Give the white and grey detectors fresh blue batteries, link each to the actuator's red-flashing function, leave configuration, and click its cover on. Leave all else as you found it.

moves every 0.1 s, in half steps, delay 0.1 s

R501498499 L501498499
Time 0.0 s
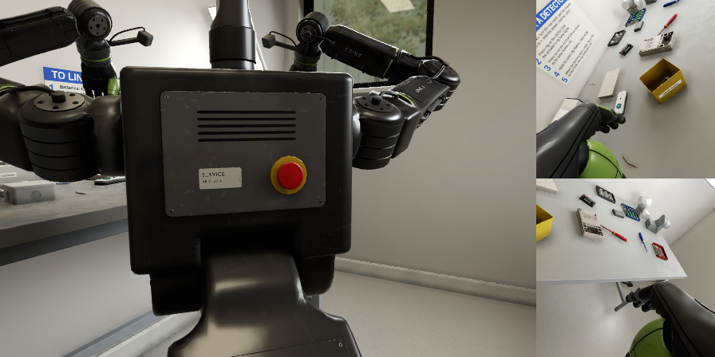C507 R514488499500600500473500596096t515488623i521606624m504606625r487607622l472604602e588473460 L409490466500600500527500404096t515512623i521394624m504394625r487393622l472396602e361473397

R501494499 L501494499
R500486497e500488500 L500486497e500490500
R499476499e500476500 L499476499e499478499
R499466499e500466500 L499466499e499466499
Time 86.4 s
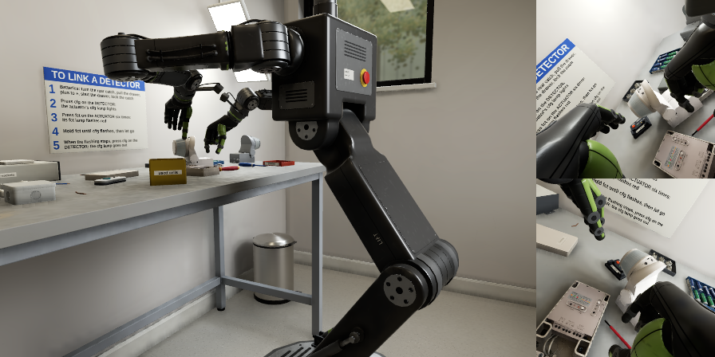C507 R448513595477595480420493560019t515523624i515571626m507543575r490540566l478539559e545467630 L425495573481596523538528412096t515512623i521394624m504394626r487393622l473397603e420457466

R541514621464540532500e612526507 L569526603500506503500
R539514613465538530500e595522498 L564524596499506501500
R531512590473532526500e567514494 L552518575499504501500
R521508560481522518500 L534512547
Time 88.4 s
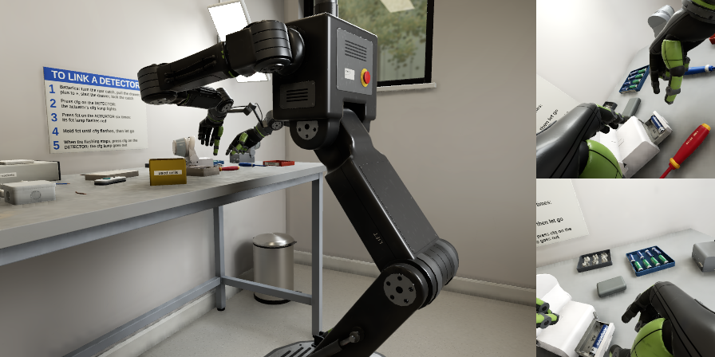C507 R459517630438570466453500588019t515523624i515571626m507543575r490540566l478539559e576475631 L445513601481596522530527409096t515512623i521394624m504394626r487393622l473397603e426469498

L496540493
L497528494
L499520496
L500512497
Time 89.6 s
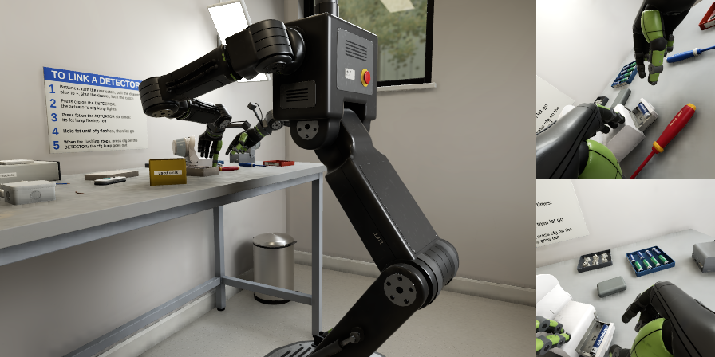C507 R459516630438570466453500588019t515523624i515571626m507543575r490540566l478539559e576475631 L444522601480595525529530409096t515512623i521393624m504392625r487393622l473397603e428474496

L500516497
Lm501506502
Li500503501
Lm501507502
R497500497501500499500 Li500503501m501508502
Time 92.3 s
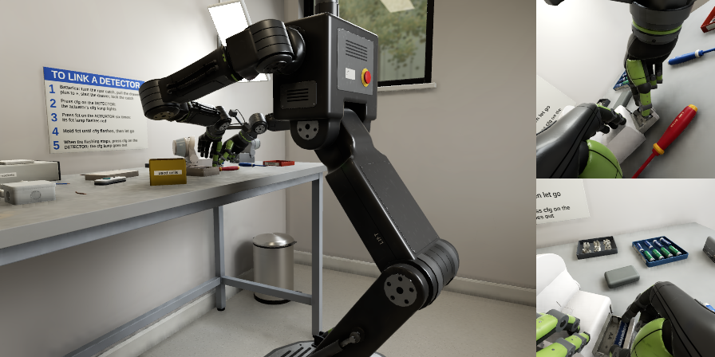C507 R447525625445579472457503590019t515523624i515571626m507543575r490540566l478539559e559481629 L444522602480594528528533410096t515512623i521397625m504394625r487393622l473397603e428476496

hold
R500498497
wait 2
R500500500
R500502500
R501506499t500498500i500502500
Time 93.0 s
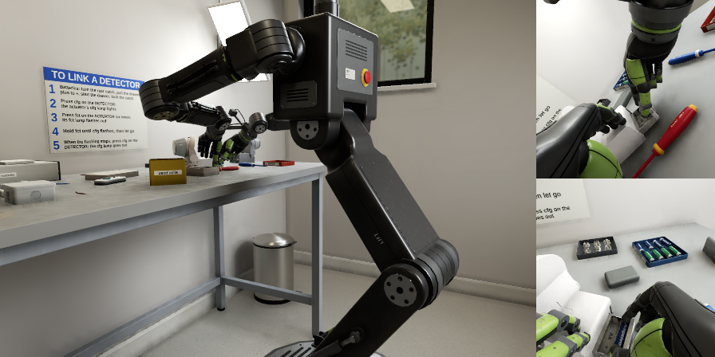C507 R447525625445579472457503590019t515523624i515571626m507543575r490540566l478539559e559480629 L444522602480594528528533410096t515512623i521397625m504394625r487393622l473397603e428476496

hold
Ri500503500
Rt500498500
Ri499504500 Lm504510502
R501506499
R501510499t499503500i499502500
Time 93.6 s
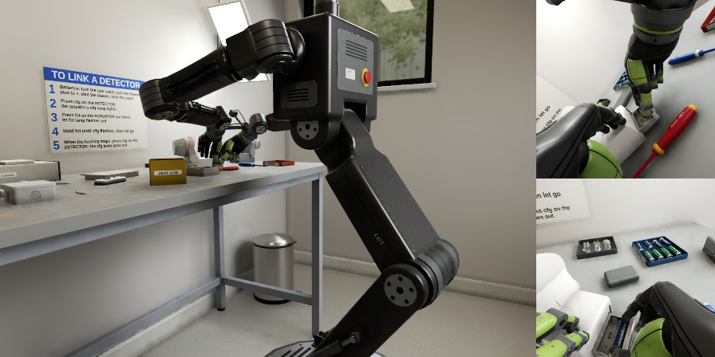C507 R447525625445579472457502590020t516522624i515571625m507543575r490540566l478539559e559481629 L444522602480594528528533410096t515512623i521397625m504394625r487393622l473397603e428476496

Rt499504500
hold
R500508500499500499500t500505499i500495499m500500499r500500499
Rt501515496i502485496m500500497r500500497l500500498 Lm502511502
Rt502526492i503475492l501500497
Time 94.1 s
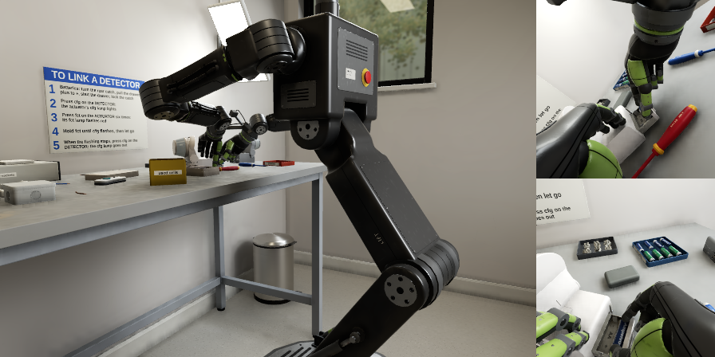C507 R447525625445578472457502590019t515523624i516571625m507543574r490540566l478539559e560481629 L444522602480594528528533410096t515512623i521397625m505393625r487393622l473397603e428476496

R501508499t502528491i503474492m500500497r500500497 Lm501511502
Rm500500497r500500497l501501497 Lm500511502
Rm500500497 Li499511503
Ri503474491m500500497r500500497l500500498 Lm500511502
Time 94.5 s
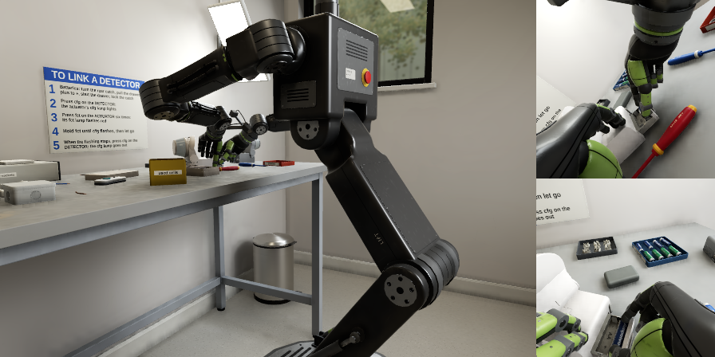C507 R447525625445578472457502590019t516523624i516570625m507543570r490540562l479539556e560481629 L444522602480594528528533410096t515512623i520398625m506393625r487393622l473397603e428476496

Rm500500497r500500497l500500498 Lm500511502
Li500511502m500511502
R500508500493500496500m500500497r500501497l500501498 L499526490m500511502
R500506503487500493500 Lm499511502
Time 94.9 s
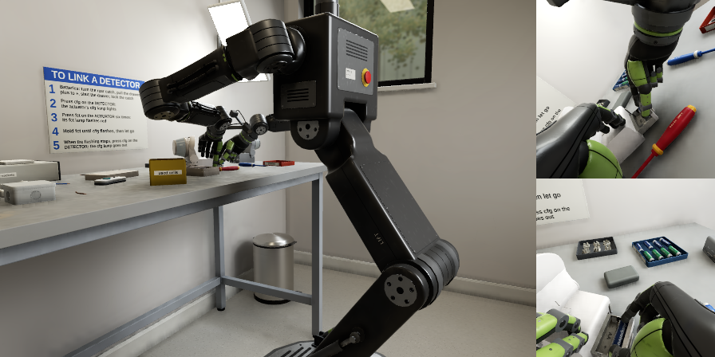C507 R447526625444578472457502590019t516523625i516570625m507543567r491540559l479540553e560481629 L444522602480594528528533410096t515512623i520398625m505393625r487393622l473397603e428476496

R500506503486500491500
R500506503485500490500m500501498r499501499l500501499 Li501511503
R500506503485500490500
R500506503485500490500
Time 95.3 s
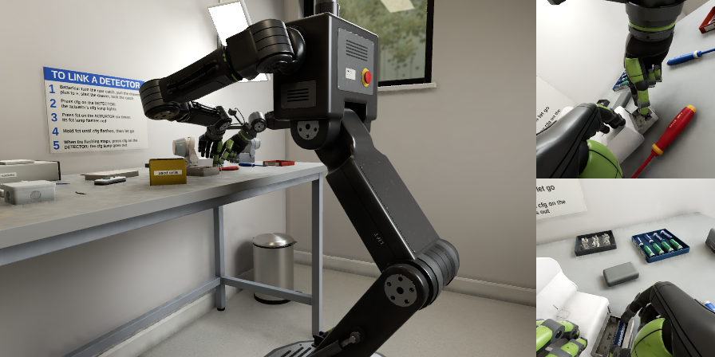C507 R447525626448578464458513590019t515523625i517570625m507544564r490542557l478541551e558478630 L444522602480594528528532410096t515512623i520398625m505393625r487393622l473397603e428476496

R501504501483500491500m500501499r500501499
R501504501482500490500 Li501511502m499512502
R500504503480500488500
R500504503480500488500
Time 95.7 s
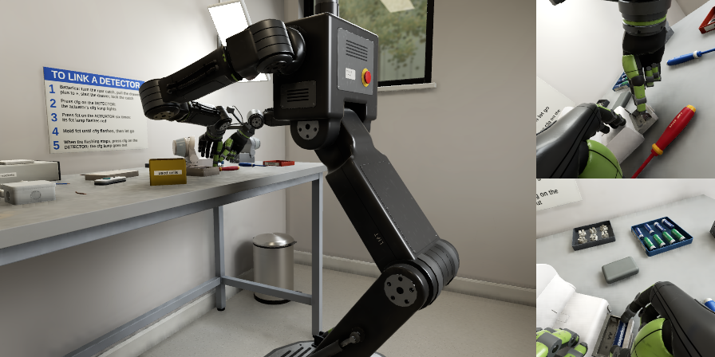C507 R447524626452576456458524588020t515523625i517570625m507545563r490542556l478542551e557477630 L444522602480594528528532410096t515512623i520398625m505393625r487393622l473397603e428476496

R501502501486500491500
R501500499490500493500
R503494497
R503490497 Lm498512502
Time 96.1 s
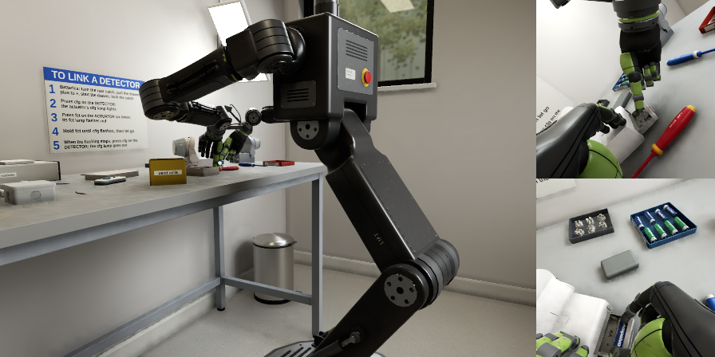C507 R447524626456573448460536584020t515522625i516569625m507545562r490542556l478542551e555475630 L444522602480594528528533410096t515512623i521399625m505393625r487393622l473397603e428476496

R503480497
R501476499e503484506
R501484499t502526492i502478493r500501500
Rt502517496i501486497 Li501510502
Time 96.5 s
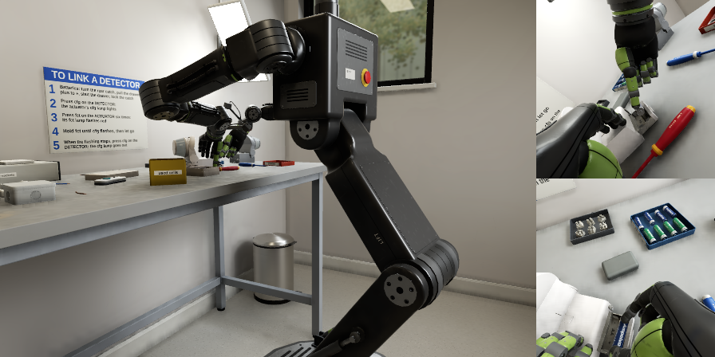C507 R448520626457573448460536584020t515522625i516569625m507545562r490543556l478542551e555473631 L444522602480594528527533410096t515512623i521399625m504393625r487393622l473397603e428476496

Rt501513497i501490498
R499498499
Ri501489497
hold
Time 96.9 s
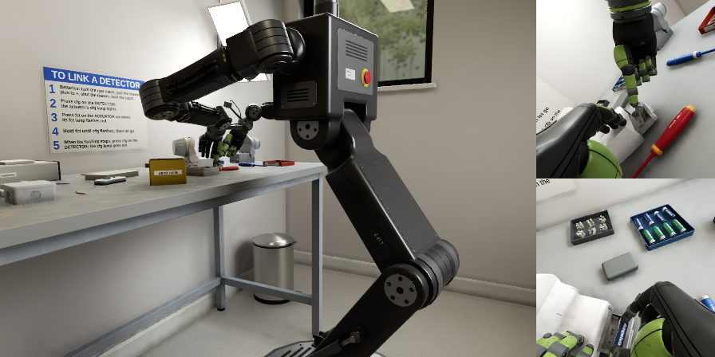C507 R448520626457573448460537584020t515523624i516570626m507545562r490543556l478542551e555473631 L444522602480594528527533409096t515512623i521399625m504394625r487393622l473397603e428476496

R497498497
Lm500512502
hold
hold
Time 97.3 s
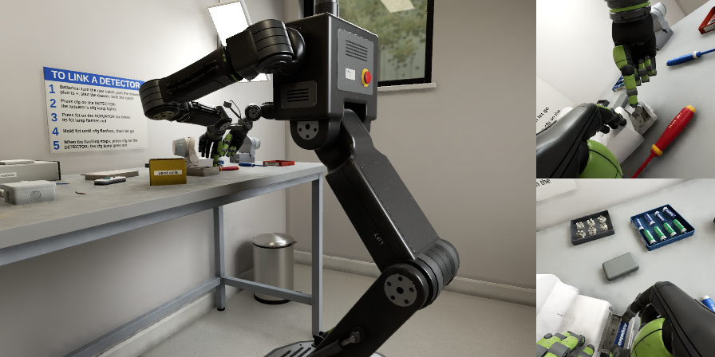C507 R448520626457573448460537584020t515523624i515570625m507545562r490543556l478542551e555473631 L444522602480594528527533409096t515512623i521399625m504394625r487393622l473397603e428476496

L497506491i500510502
L497486491
L497468494i499509502
L497452497i499506501m500504500
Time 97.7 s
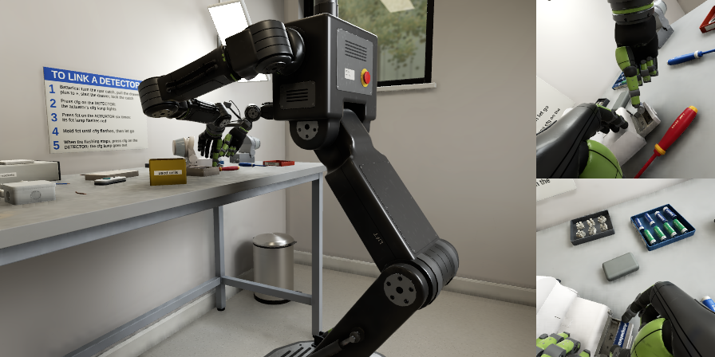C507 R447520626457573447460537584020t515523624i515570625m507545562r490543556l478542551e555473631 L444520601481595524529529409093t515512623i522406627m504403627r487393622l473397603e427474496

L500434500i499494499m500493499
R504494499 L500426500i500487497m500490498e491454508
R515478505 L496412498i500486497m500491499e490442507
R525460506 L490406490500498500500e489442497
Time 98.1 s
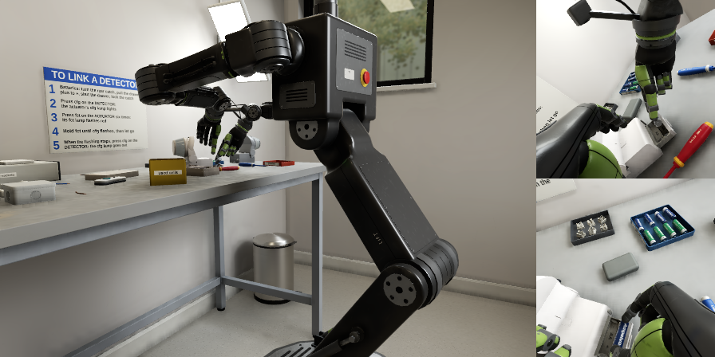C507 R449518627457574448460537584020t515523624i515570625m507545562r490543556l478542551e557472632 L443503601482596523529528408096t515512623i521397625m504396626r487393622l473397603e425463498

R519450488507492499500 L475426457500496500500
R502448459517482495500 L455450424501496499500
R485462423530470491500 L441470401503494497500
R472480396538462488500 L437480394503494497500e487490388
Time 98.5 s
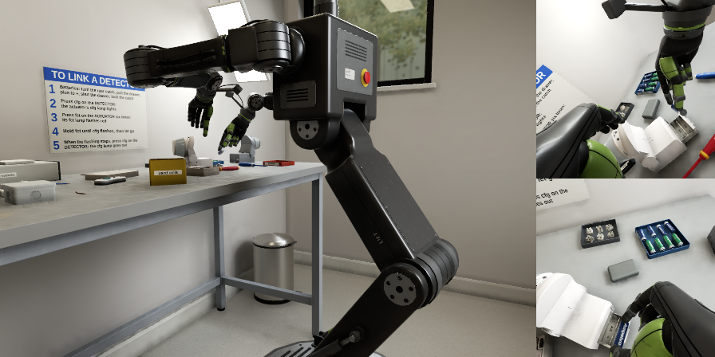C507 R450509619466581452451528582020t515523624i515570625m507545562r490543556l478542551e555467633 L434491588481595523532528410096t515512623i521394624m504394626r487393622l473397603e420457482

R468488386541460488500 L439484395501494499500e495484388
R471488386541458488500 L441482398501494499500e505486387
R475488388538458488500 L441482398502494496500e515488386
R474488386540458490500 L441480398503494497500e525486390
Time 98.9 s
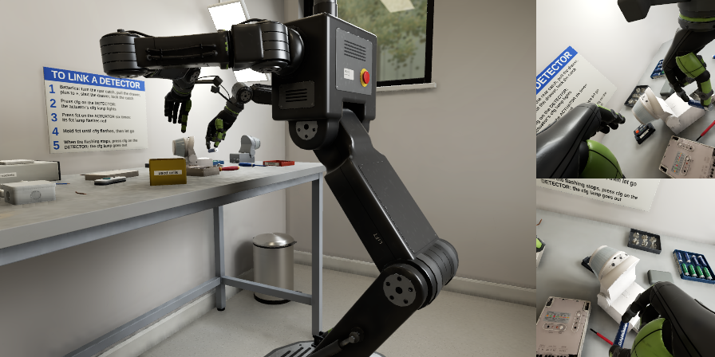C507 R445507598485594470431511571020t515523624i515570625m507545562r490543556l478542551e541464630 L422488568481595524536529411096t515512623i521394624m504394626r487393622l473397603e420454463

R474492383537456489500 L441484398501492499500e532490392
R473490379534454492500 L440482397501492499500e539486402
R474492381526454495500 L440482400501494499500
R476490382517454498500e429482438 L441480401501494499500
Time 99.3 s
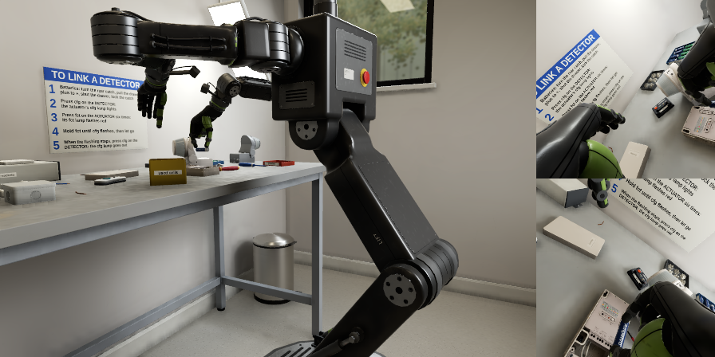C507 R438506569499600496409500541020t515523624i515570625m507545562r490543556l478542551e516458616 L406484542482595525542530414096t515512623i521394624m504394626r487393622l473397603e430451433

R477490384508454500500t501514497i501487497e442484442 L444482404501494499500
R477490384503452500500t501513497i501489497e450490445 L448482411501494499500
R477492384500452500500t502516496i502486496 L459486431501494499500
R476490385499452501500t501514497i502487497 L474490453
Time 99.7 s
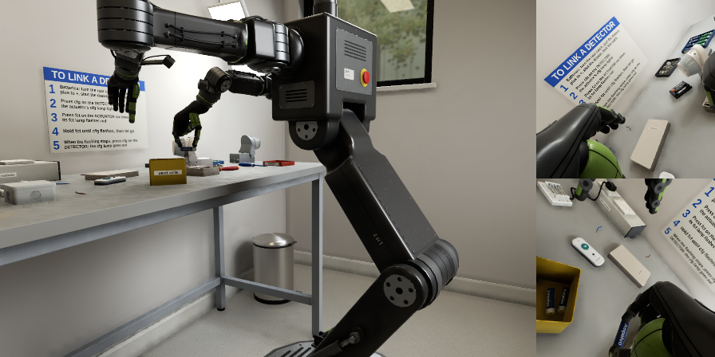C507 R432505547500600501401500511020t515523624i515570625m507545562r490543556l478542551e507455606 L395481525482595525545531416096t515512623i521394624m504394626r487393622l473397603e438450421

R478490388499452501500 L488494476
R480492398499456501500t501517496i502484496
R483492419499466501500t501520495i502481495e473494446
R491494445499478501500t502523494i503479494e482492461
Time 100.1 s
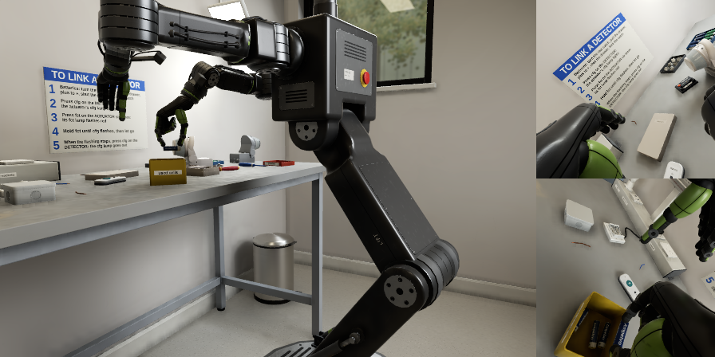C507 R426503523500600500403500476020t515523624i515571625m507545562r490543556l478542551e498456592 L392480520482595525546531417096t515512623i521394624m504394626r487393622l473397603e441450417

R498494474499490501500t502525492i503476492e492500480
Rt502517495i502483495
Rt501512497i501488497
hold
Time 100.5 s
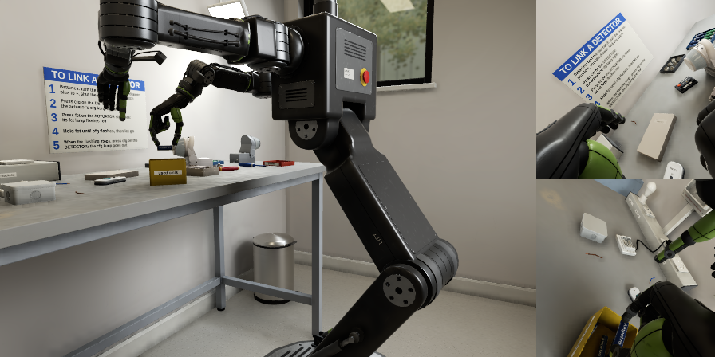C507 R425503518500600500405499469020t515523624i516571625m507545562r490543556l478542551e495455588 L392480520482595525546531417096t515512623i521394624m504394626r487393622l473397603e441449418

R503498500
hold
R506498500
R507498502 L504498502
hold
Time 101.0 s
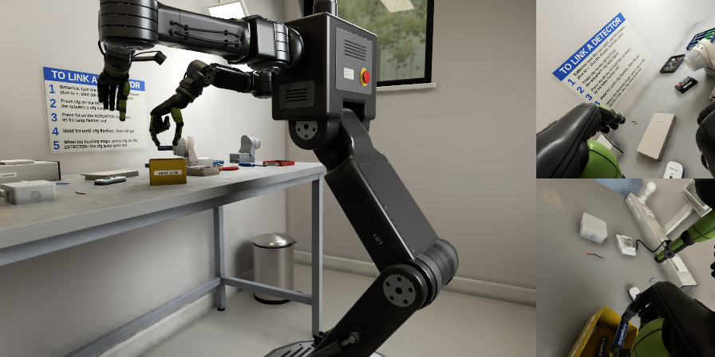C507 R426503518499600500405499469020t515523624i516571625m507545562r490543556l478542551e495455588 L392481520482595525546531417096t515512623i521394624m504394626r487393622l473397603e441449417

R504498502
hold
hold
R504514499501502499500
R506532494
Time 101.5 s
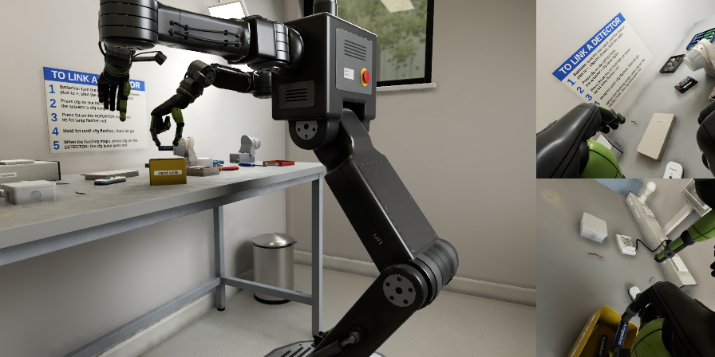C507 R426503518500600500405499470020t515523624i516571625m507545562r490543556l478542551e495455588 L392481520482595525546531417096t515512623i521394624m504394626r487393622l473397603e441449418

R504540493500502500500
R504540496500502500500
R504534499500502500500
R503528500
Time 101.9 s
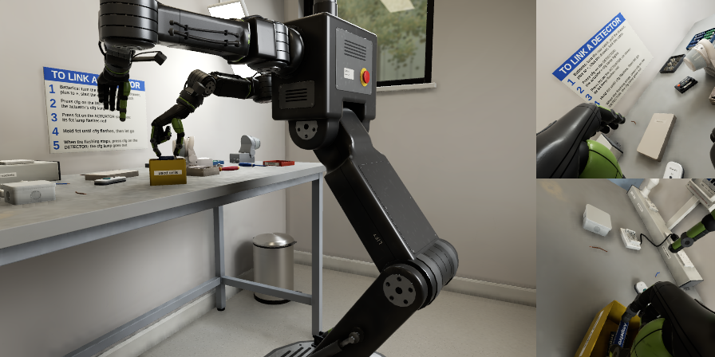C507 R426511517501600500404501471020t515523624i516571625m507545562r490543556l478542551e495460586 L392481520482595525546531417096t515512623i521394624m504394626r487393622l473397603e441449418

R503516500t500508498i500492498m500499503r500499502l500499501e503520497
Rt500501500i500499500m500498507r500499503l500499503e502514496
Rt500496500i500503500m500499507r500498508l501497506
Rt500495500i500504500m500499508r500498507l501498507
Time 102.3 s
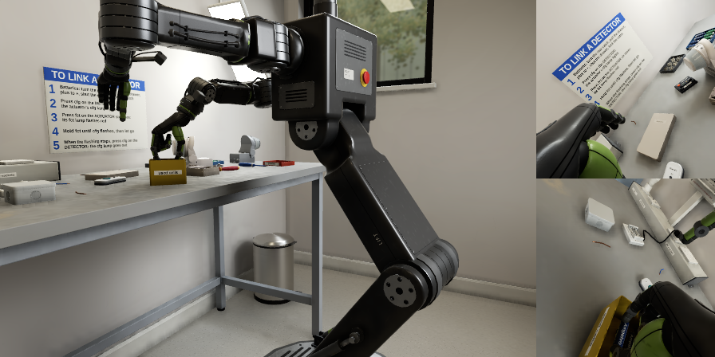C507 R426516517500600500404500472019t515523624i515571625m507544566r490542558l478541552e496464586 L392481520482595525546531417096t515512623i521394624m504394626r487393622l473397603e441449418

hold
Rt500498500
Rr500500502
hold
hold
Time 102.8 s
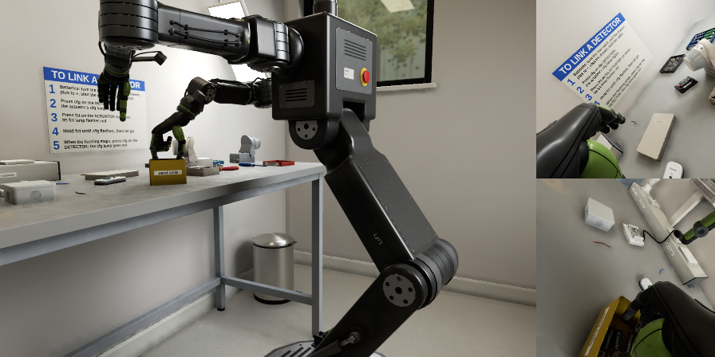C507 R426516517500600500404500472025t515519624i515575625m507543574r490540566l479539559e496464586 L392481520482595525546531417096t515512623i521394624m504394626r487393622l473397603e441449418

R504474502
R504450502
R503446500
R503454500
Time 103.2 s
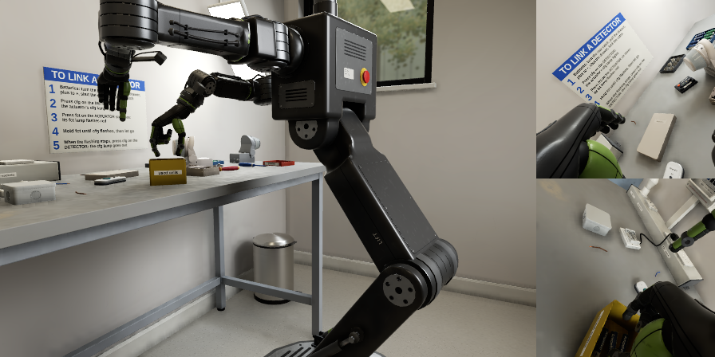C507 R426509517500600500404500472025t515519624i515575625m507543574r490540566l479539559e496461586 L392481520482595525546531417096t515512623i521394624m504394626r487393622l473397603e441449418

R504472499
R503488500
hold
hold
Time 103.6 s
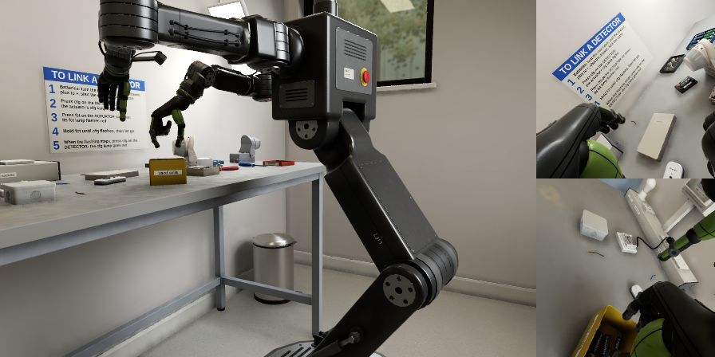C507 R426504517500600500404500472025t515519624i515575625m507543574r490540566l479539559e495458586 L392481520482595525546531417096t515512623i521394624m504394626r487393622l473397603e441449418

hold
Lm500506500r500501500
Li498500500m500530495r500521501l500507503
Li496500500m501554474r501553486l502534505
Li495500500m502551456r503562456l506559485
Lm504529460r502540447l506554457
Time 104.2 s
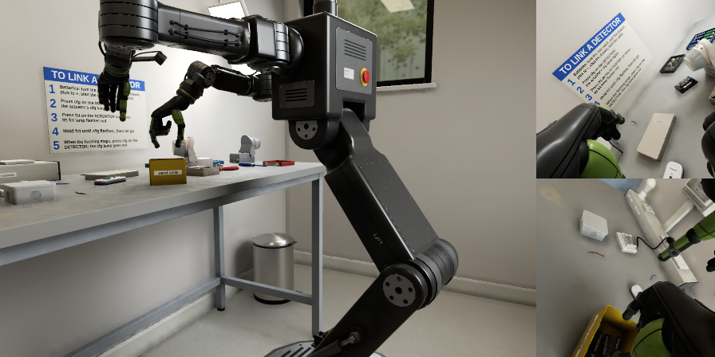C507 R426504517500600500404500472025t515519624i515575625m507543574r490540566l479539559e495458586 L392481520482595525546531417087t515512623i519394624m502428618r487420621l473409609e441449418

Lr502513464l503527456
Lm500502493l500503474
Lm500500494l501498490
R504496504500502500500t500501500 L500500500t500495501i500505501m500500496r500499496
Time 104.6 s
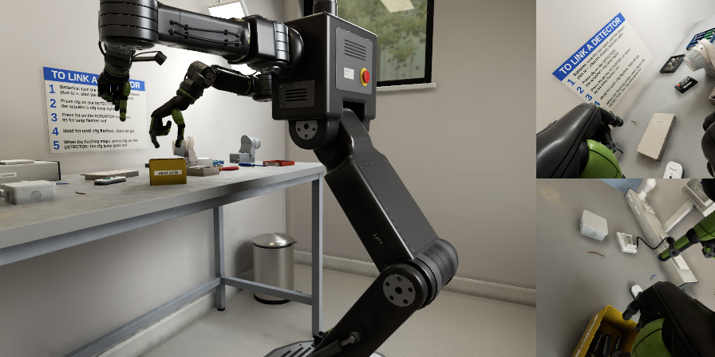C507 R426504517500600500404500472025t515519624i515575625m507543574r490540566l479539559e495458586 L392481520482595525546531417071t515512623i515396624m506457578r490461570l478461563e441449418

R511490526497512500500t500507499i500493499r500500499 L484510498496502498500t500488501i500512501
R522482551493526501500t500501500i500499500r499500500 L463522494493504496500t500485501i500512500l500500499
R532476583489542500500t501509499i501491499m500501499r500500499l500501499e530492563 L439536489487506493500t500487500
R542472604486552500500t500498501i500502501m499501501r500500501l500500501e542494576 L421548484483508491500t500488500i500509499
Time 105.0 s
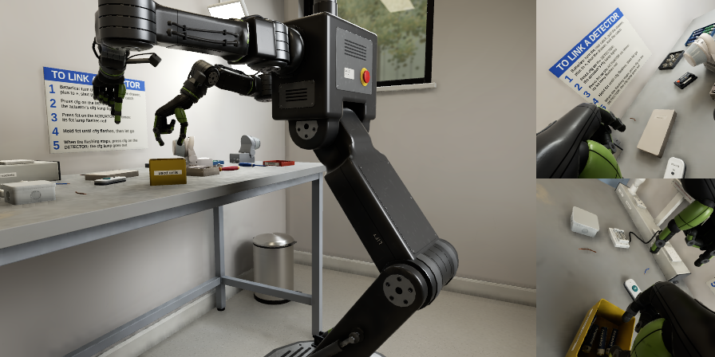C507 R428502522500600498402499481020t515522624i515571625m507543574r490540566l479539559e497458591 L388483519484596523545528415054t515501624i515409626m506456575r490460566l479461560e439449419

R544468613483554502500l500500501e555498583 L413556481482510490500t500487500i500513500
R544468610477554505500m500500501 L408556480482510490500t500487500i500513500
R543470603472550508500 L411554480482510490500t500489500i500512500
R543472597467548515500r500500499 L417550480482508493500t500491500i500512500
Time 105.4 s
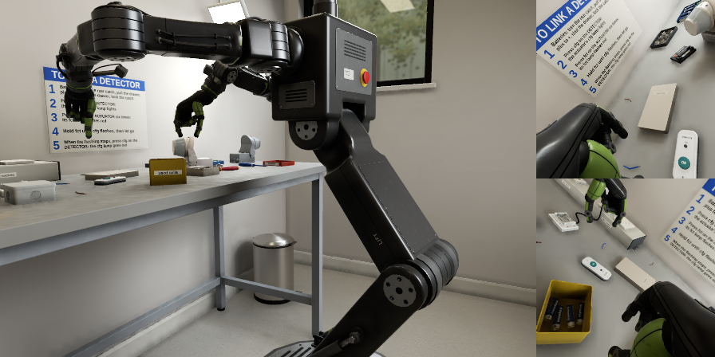C507 R437496545494599485402498521022t515521625i515573626m506544574r490540567l479539560e510458610 L369496515494599511540512409032t515485624i515422625m506456575r490460566l479461560e430452431

R541476591466544519500 L438536485486506494500t500492500i500511500
R539478587463542522500e596536557 L459522489492504497500t500491500i500505500
R541478586460540525500e604536547 L482510493494502500500t500498500i500502500
R541478580461538523500 L497500497t501491498i501511498m500500499r500500499l500500499
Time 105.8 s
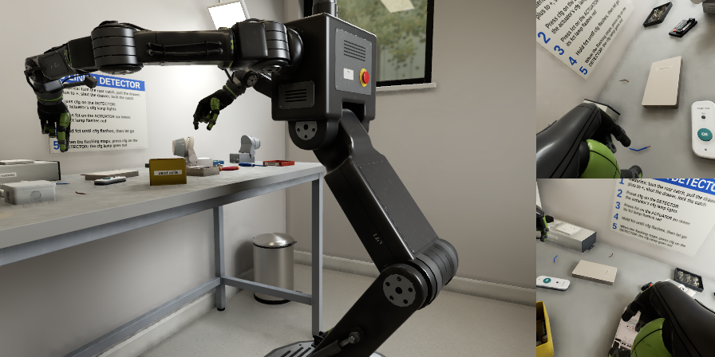C507 R446490567468587462419495558023t515520625i515573626m506544574r490540566l479539560e537468627 L354506512501600501535501406013t515473625i516434625m506456575r490460566l479461560e423455448

R534484567467532521500 Lt500497500i500503500r500501500l501500500
R524488551474526516500 Lt501487496i501512496m500500499r500500499l500500499
R512492527486514508500 Lt499501501i499496501m500500501r500500501l500500501
Lm500500501
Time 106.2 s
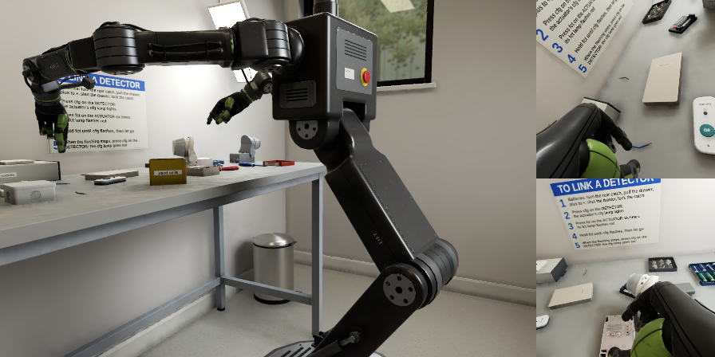C507 R452486580447571454434500575023t515520625i515573626m506544574r490540566l479539560e551474630 L354506512500600500535500406000t516465623i516444623m506456574r490460566l479461559e423455448

R501500501
hold
R504498502 Lr500500499
Ll500500499
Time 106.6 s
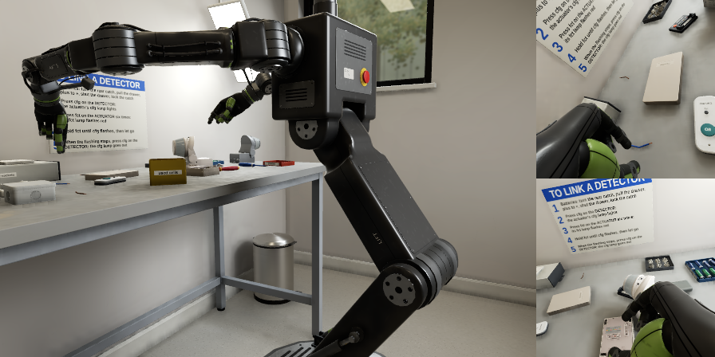C507 R452486580447571454434500575023t515520625i515573626m506544574r490540566l479539560e551474630 L354506512500600500535500406008t515470625i515437625m506456575r490460566l479461560e423455448

hold
R503496500
L503496500
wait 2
L506496500 B501500498
